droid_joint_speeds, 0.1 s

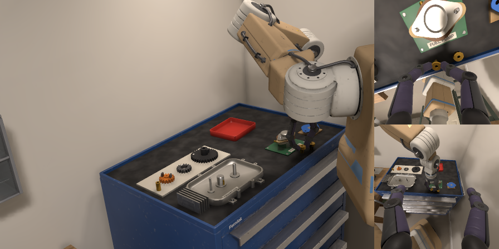R joints 156 9 -106 137 -34 -20 -90, 314 56 324, 57 65 -50, 75 -66 0, 126, tips 0 -74 146, 0 74 147. L joints 112 20 -126 97 -60 16 -77, 410 213 35, 0 0 -100, 47 -88 0, 15, tips 0 16 146, 0 -16 146. Torso joints 588. Base. Camera -777 462 634, 92 6 -39, 3 -99 -10

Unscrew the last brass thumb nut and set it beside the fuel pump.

[0.00, 0.00, 0.00, 0.00, 0.00, 0.00, 0.00, 0.00, 0.000, 0.000, 0.000, 0.000, 0.000, 0.000, -0.09, -0.01, -0.03, -0.03, 0.05, -0.07, -0.05, 1.00, 0.000, 0.000, 0.000, 0.000, 0.000, 0.000, 0.000, 0.000, 0.000, 0.00]
